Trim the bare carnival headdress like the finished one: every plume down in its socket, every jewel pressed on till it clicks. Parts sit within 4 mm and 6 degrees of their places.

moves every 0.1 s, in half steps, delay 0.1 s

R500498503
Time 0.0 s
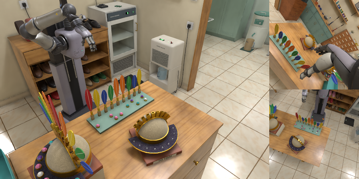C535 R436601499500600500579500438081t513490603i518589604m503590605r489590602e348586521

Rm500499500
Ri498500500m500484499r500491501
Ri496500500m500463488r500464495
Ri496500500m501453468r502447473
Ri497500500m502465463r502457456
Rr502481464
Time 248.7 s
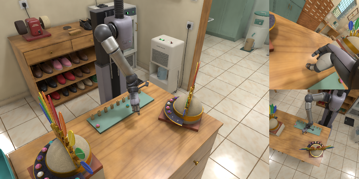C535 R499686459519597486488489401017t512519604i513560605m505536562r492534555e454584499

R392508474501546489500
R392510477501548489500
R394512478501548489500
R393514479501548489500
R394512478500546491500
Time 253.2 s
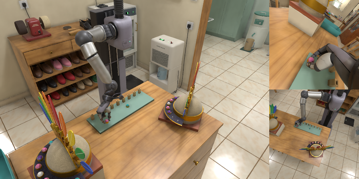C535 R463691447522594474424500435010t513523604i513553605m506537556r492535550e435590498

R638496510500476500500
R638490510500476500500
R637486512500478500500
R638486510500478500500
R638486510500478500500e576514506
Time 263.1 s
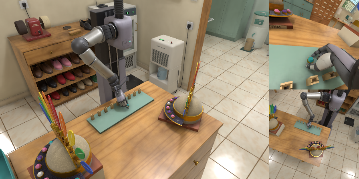C535 R486699491542590504508500400014t512520605i513558606m505537562r492534555e424600500

Rt500508499i500493499
Rt500504499i500498499
Rt500508498i500494498m500500499
Rt500512496i501490497m500500497r500500498
Rt501515496i502488497
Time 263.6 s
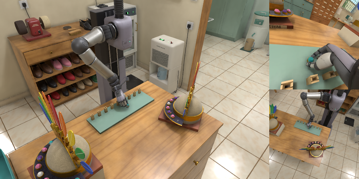C535 R486699491542590504508500400009t513523605i513554605m505537562r492534555e424600500

R503496499t500512497i501490497m500500497r500500497
R509474496t500510497i501491497m500500497
R522450489t500509498i501492498r500500498
R554442472497504501500t500506498i501494498m500500497r500500498
R583448454
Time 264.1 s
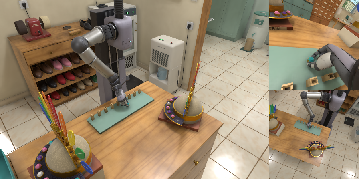C535 R488695489543590503508500400008t512524605i513554605m505537557r492534551e425595500

R612464439497506501500r500501499
R624476432496506500500i501494499
R626478433496508500500e616488491
R626474433496508500500t501508498i501493498r500501499
R623472434496506500500t501509498i501491497
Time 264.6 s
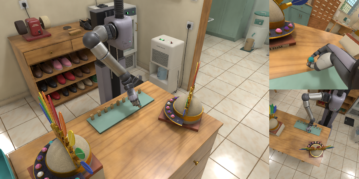C535 R511688476542591499504497400009t512524604i513554606m505537556r492535550e448590497

R626470433496506500500t501510498i501490497m500500499r500501498
R623470434496506500500t501511497i501489497m500501498
R623466434497506501500t502513497i502488497r500501498
R620476432500506500500m500500498
R615490432503504499500i502488496m500500499e597542531
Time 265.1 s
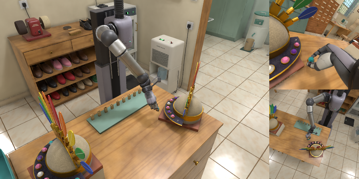C535 R536683461541591495499495400008t512525605i513553606m505538554r492536547e472590502

R602506436504500497500t501512497i502487496
R585518443505498498500
R567522454505498498500
R554522463504498497500
R533516477
